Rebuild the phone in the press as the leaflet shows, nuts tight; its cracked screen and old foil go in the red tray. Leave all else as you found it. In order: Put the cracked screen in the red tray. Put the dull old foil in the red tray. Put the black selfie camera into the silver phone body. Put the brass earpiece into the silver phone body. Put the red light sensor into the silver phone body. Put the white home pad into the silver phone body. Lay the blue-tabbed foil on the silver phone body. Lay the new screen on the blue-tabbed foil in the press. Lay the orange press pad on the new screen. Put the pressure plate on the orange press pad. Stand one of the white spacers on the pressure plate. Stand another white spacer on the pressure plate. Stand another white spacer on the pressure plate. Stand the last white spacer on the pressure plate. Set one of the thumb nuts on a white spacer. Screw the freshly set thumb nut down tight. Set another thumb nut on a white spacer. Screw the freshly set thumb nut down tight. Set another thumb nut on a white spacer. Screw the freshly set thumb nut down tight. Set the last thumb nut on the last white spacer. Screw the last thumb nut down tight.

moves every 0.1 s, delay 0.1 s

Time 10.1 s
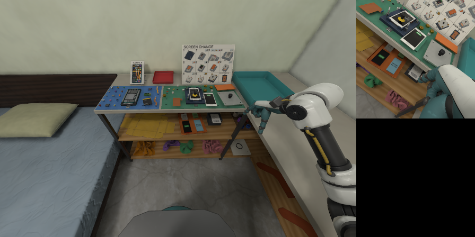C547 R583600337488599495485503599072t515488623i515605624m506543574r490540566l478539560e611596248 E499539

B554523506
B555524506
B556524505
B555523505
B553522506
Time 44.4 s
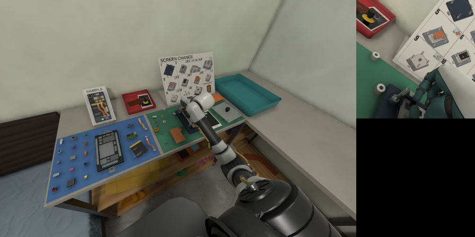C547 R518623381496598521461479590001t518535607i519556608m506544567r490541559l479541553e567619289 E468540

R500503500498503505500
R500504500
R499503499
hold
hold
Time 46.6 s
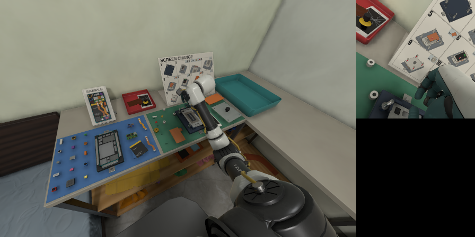C547 R518613381500600502463498593005t518533607i518561608m506544574r490540566l478541558e558613302 E468540

hold
Rl500499501
hold
B497497505
B491491513
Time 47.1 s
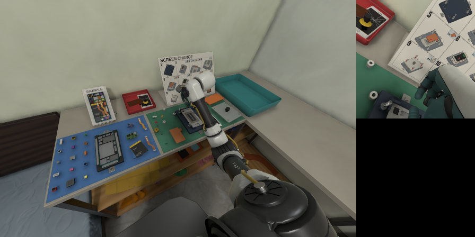C547 R518612381500600500463500593004t518533607i518561608m506543574r490540566l478539559e556612303 E468540

B485484522
B480477530
B475472538
B471468544
B468465549
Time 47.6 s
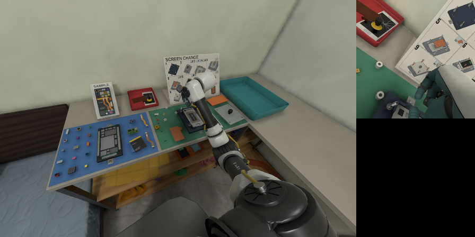C547 R519612381500600500463500593004t518533607i518561608m506543574r490540566l478539559e557612303 E468540

B468463550
B468463550
B469465548
B471468545
B475471539
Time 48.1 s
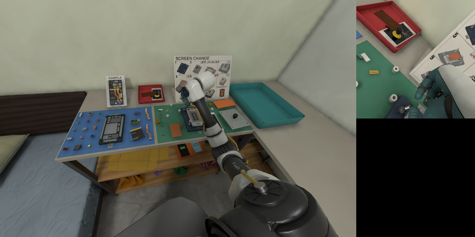C547 R518612382500600500463500593004t518533607i518561608m506543574r490540566l478539559e555612303 E468540

B479476533
B484483524
B490490515
hold
hold
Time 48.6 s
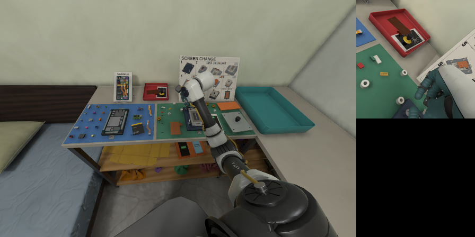C547 R517611382500600500463500593004t518533607i518561608m506543574r490540566l478539559e554612304 E468540

hold
hold
hold
hold
hold
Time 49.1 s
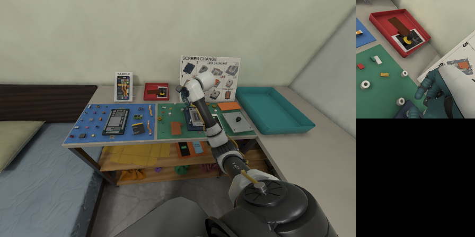C547 R518612381500600500463500593004t518533607i518561608m506543574r490540566l478539559e556612303 E468540

hold
R498499499500499500500
R494502502500496500500
R487507506500490500500
R476515512500482500500
